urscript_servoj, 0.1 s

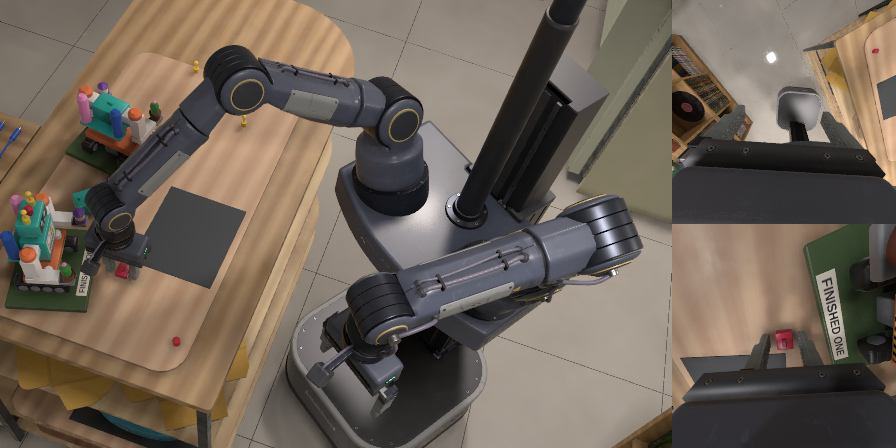R joints 8 58 -7 65 -17 54 -39, 600 -307 875, 0 0 -100, 60 -80 0, 40. L joints -13 20 0 79 -20 86 16, 475 199 1190, 0 0 -100, 0 -100 0, 110. Torso joints 579. Base. Camera 860 433 2237, -42 -36 -83, -79 60 13
servoj([0.1381, 1.0197, -0.1240, 1.1343, -0.2929, 0.9376, -0.6763]) # right
rq_move(162) # right
servoj([-0.2332, 0.3509, 0.0051, 1.3866, -0.3427, 1.4943, 0.2800]) # left
rq_move(0) # left
set_torso([0.579])
set_base([0.000, 0.000, 0.0000])

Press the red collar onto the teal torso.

rq_move(255) # right
